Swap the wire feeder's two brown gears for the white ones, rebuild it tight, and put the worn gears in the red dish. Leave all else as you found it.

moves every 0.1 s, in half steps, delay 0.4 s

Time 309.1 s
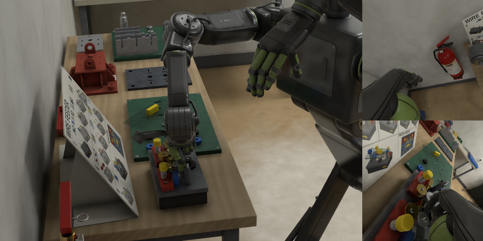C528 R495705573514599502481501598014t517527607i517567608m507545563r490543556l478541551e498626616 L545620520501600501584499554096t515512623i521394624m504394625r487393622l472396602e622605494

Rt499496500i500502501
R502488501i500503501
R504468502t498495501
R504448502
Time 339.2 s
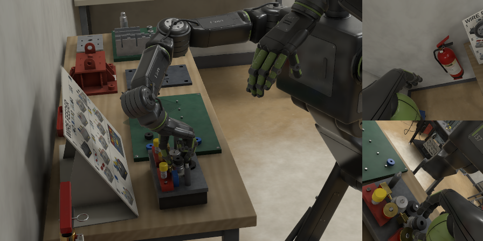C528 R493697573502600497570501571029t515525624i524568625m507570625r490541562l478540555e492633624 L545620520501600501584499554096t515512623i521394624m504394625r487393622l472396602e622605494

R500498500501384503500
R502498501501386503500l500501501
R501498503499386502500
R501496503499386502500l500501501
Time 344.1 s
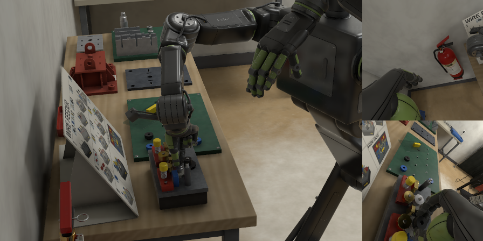C528 R493697573501600498535501594019t514531624i523563625m506565626r490542556l478542551e495629620 L545620520501600501584499554096t515512623i521394624m504394625r487393622l472396602e622605494

R502498505499618497500t502508498i499500500m500494498
R502498505498618499500t502510498i499499500m500493498
R503498503498618499500t502516495i499495499m500490497
R503498503498616499500t502517495m500489496
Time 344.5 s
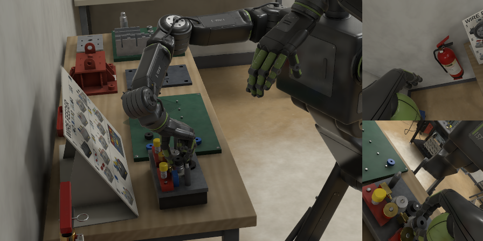C528 R493697573500600498593501536018t514531624i524563625m506565626r490543556l478542551e488631634 L545620520501600501584499554096t515512623i521394624m504394625r487393622l472396602e622605494

R503498503497610501500t502515495m499490496
R504498502497604501500t502513496i500496499m499491497e509442560
R504498502496588500500t502511497i500497499m499492497
R502496501496550500500t502510497i500498499m500492497
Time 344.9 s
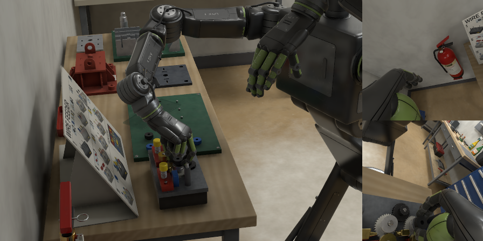C528 R493697574500600500588500452018t514531624i523563625m507565626r490543556l478542551e485628655 L545620520501600501584499554096t515512623i521394624m504394625r487393622l472396602e622605494

hold
hold
Rt501512496i499497499
R503496503500500500500t502515496i499495499m500490496
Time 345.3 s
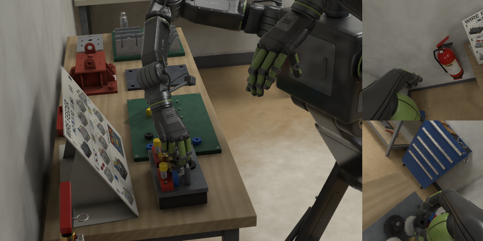C528 R494697574500600499537499407018t514531624i524563625m506565626r490543556l478542551e487617664 L545620520501600501584499554096t515512623i521394624m504394625r487393622l472396602e622605494

Rt501514496m500491496
R501498503500494500500t501506498i500498499m500496498
R501498503500486500500t500499500i500501500m500501500
R501498503501458503500t500497500i500503500m500502500
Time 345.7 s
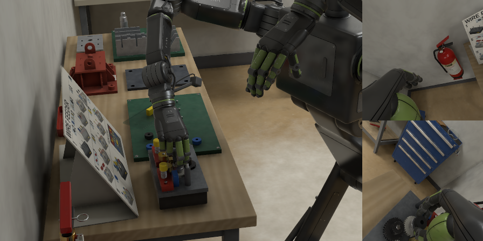C528 R494697574500600499535499406018t514531624i523563625m506565626r490543556l478542551e487617664 L545620520501600501584499554096t515512623i521394624m504394625r487393622l472396602e622605494

R501498503501424503500t500495500i500504500m500504500
R498500504500400500500
R499500502500390500500i500501500r500500501l500500501
R500500500500384500500t500498500i500501500r500498503l500498504
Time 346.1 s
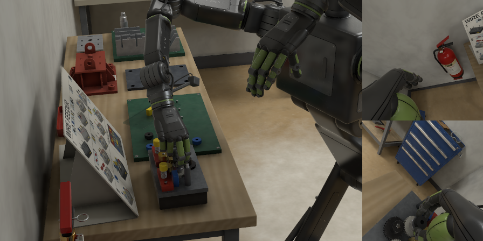C528 R494697574500600499548500412021t515530624i524565625m506567626r490543556l478542551e486621663 L545620520501600501584499554096t515512623i521394624m504394625r487393622l472396602e622605494

R500500500501384503500r500498503l500499503
R502498501501384503500i500501501r500499502l501498505
R502496501501386503500r501498504l501499504
R500498500501386503500i500501500l501499504
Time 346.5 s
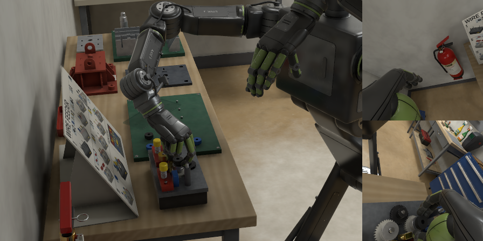C528 R493697574500600498596499472028t515526624i524568625m506570626r490542557l478541552e485631648 L545620520501600501584499554096t515512623i521394624m504394625r487393622l472396602e622605494

R499500502501384503500r500498503e535490419
R499498502503384503500r500500502l500500502
R498496499500384504500r500500502
R500498500500386504500
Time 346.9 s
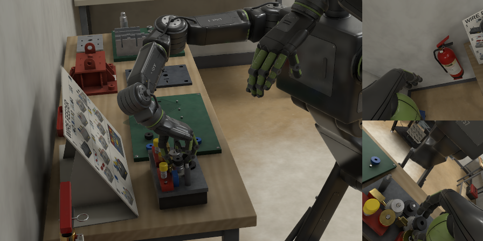C528 R493697573501600497585501553030t515525624i524569625m506570626r491540562l479539558e490633628 L545620520501600501584499554096t515512623i521394624m504394625r487393622l472396602e622605494

R499498502500386504500r500501502
R499498502501384503500
R502498501501386503500
R498498499498386504500e493462525
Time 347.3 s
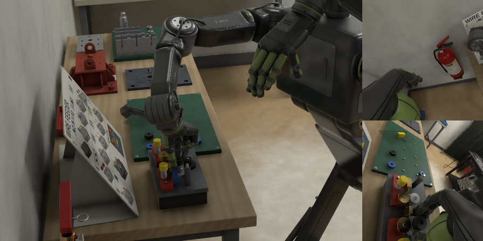C528 R493698573502600498516502599030t515525624i524569625m506570626r491539565l478539560e495629619 L545620519501600501584499554096t515512623i521394624m504394625r487393622l472396602e622605494

R498500499499384502500
R502498501500386500500
R505498504500386500500
R505498504499386502500
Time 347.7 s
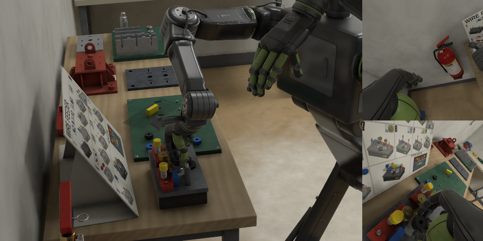C528 R493698573501600499436502577030t515525624i524569625m506570626r491540566l478539560e495621623 L546620520501600501584499554096t515512623i521394624m504394625r487393622l472396602e622605494

R505498504499386502500e481478583
R503498503499386502500
R502498505500386500500
R500498504500392500500
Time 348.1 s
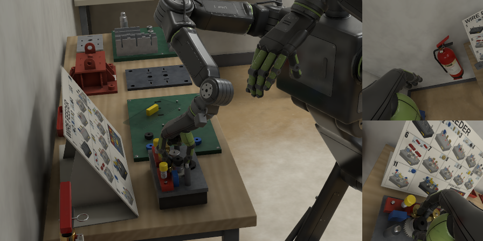C528 R493698573502600500400502502030t515525624i524569625m506570626r491540566l478539560e491615636 L545620520501600501584499554096t515512623i521394624m504394625r487393622l472396602e622605494

R500496504497398501500e500488576
R501498503498412499500
R499496497498448499500
R500496496498482499500m501502500
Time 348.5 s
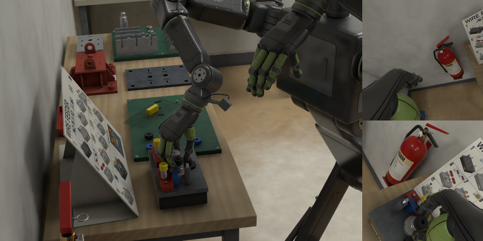C528 R494698573501600501431502427029t515525624i524569625m506568625r491540566l478539560e488613656 L545620520501600501584499554096t515512623i521394624m504394625r487393622l472396602e622605494

hold
hold
R498498504500506500500t500504501i500497501m500495500
R498498504500510500500e494518504
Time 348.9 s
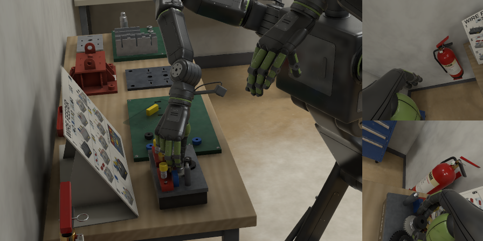C528 R494697573501600500467500406030t515525624i524569625m506569625r491540566l478539560e489610661 L545620520501600501584499554096t515512623i521394624m504394625r487393622l472396602e622605494

R500498504500520500500t500504500i500496500m500495500e491528507
R501500503500532500500i500498499m500499499
R502500501500550500500t501510497i499495498m499495498r500500499l501500499
R500500500501568498500t502521493i499490497m499490496r500500497l501500497
